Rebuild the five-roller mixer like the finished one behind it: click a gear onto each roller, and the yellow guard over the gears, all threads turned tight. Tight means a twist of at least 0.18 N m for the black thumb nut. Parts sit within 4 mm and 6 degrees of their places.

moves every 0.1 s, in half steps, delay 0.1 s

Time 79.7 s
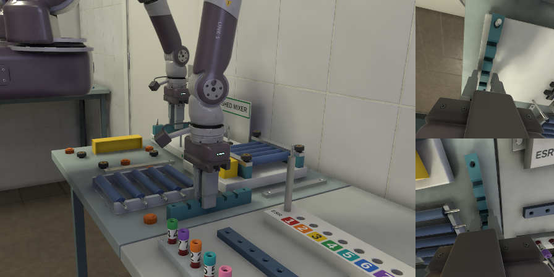C515 R501580425500600500553500415018e502453425 L475572560499600500552501414031e445457535

hold
R497478500 L498482499
R498456503 L496466499
R497432510 L487458498
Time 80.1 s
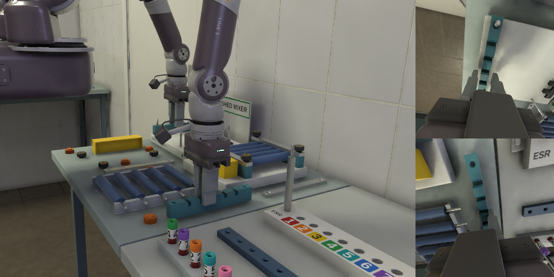C515 R501577426500600500553500415018e501452425 L475569560499600501552501414031e445456535

R497414525 L477456498
R496414552 L460462498
R493428580 L444470496498500499500
R493450604 L448478496
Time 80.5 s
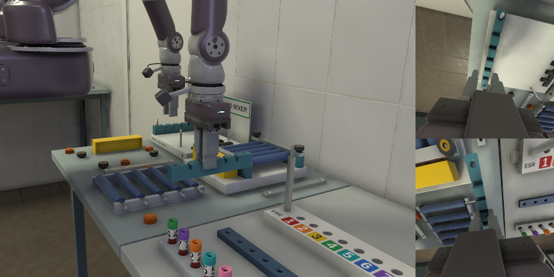C515 R500559437501600500553500415018e489433432 L466561559500600500552500414031e439445534

R493470621 L464486498
R495482628500500500500 L482494497
R495488628 L494496498
R493490627
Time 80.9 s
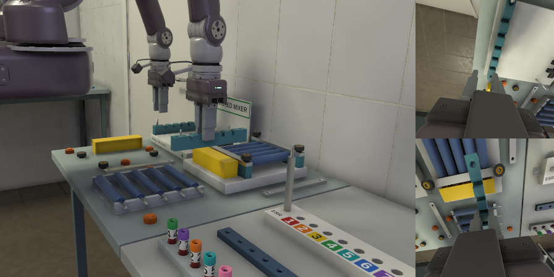C515 R499554463501600499553499415018e481432447 L462559559500600500552500414031e436442534

R492490628
R492488626
R493488624
R493490627
